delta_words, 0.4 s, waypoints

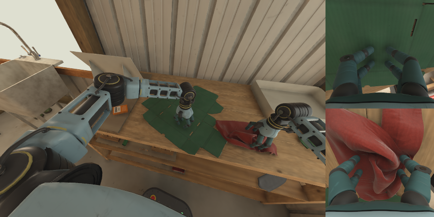R 476 524 269, 1 100 5, -24 5 -97, 84, tips 19 -50 131, 19 50 131, -19 50 131, -19 -50 131. L 120 528 364, 7 100 -6, 75 -9 -65, 24, tips 19 20 131, 19 -20 131, -19 -20 131, -19 20 131. Base. Head 22 48. Camera 1397, 0 74 67, 100 0 0

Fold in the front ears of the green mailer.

R down 5 away 1 tipaway 0 close 15t500509500i500494500m500492500r500507500 L left 1 down 8 tipright 1 open 5i500495501m500496502r500501500 B500500500 E499500
